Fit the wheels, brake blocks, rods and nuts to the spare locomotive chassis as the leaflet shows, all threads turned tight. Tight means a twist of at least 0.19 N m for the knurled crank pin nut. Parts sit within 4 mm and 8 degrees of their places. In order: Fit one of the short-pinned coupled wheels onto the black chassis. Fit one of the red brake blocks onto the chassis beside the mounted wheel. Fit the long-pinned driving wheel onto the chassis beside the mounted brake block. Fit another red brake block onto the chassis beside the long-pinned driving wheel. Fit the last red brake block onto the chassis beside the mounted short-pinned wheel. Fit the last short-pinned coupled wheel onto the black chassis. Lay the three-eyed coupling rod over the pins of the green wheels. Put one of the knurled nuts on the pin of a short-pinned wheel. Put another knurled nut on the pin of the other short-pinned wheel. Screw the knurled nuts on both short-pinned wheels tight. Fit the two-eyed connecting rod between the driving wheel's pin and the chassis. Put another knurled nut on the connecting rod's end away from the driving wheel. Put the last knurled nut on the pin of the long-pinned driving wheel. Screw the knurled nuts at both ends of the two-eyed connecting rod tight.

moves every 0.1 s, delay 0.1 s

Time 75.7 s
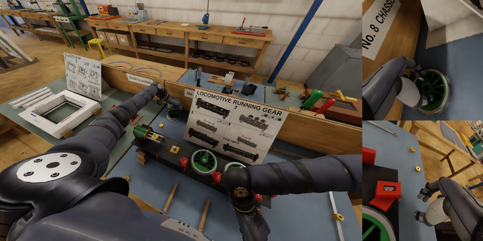C548 R552639259500600500555500417028t514525624i524568626m506568625r490541566l479539560e606562274 L487651407501600500400501492048t515485625i524422625m507421625r490460566l478461559e433591337

Lt501493499i500504500m500501500
Lt502477494i498506498m499507496r500499498l501500498
Lt504462487i498513496m499514494r500500497
Lt505459485i498518495m499518493r500500497l501500497
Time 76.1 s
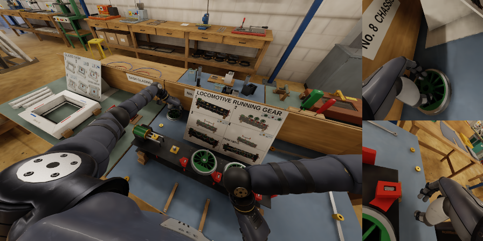C548 R552639259500600500555500417028t514525624i524568626m506568625r490541566l479539560e606562273 L486651407501600500400501491040t515481625i524426626m506426625r490460565l479461559e432591337

Lt505459484i498522494m500522492r500500497
Lr500500497l501500498
Lr500500497l500500498
Lt504460484i496519495r500500497l500500498
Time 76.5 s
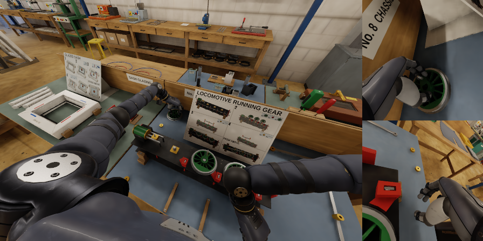C548 R552639259500600500555500417028t514525624i524568626m506568625r490541566l479539560e606562273 L486651407500600500400500491036t515478624i526428625m505425625r490460562l479461556e432591337

L500501500
L500489500r500499497l500499498
L500476500
L500471501
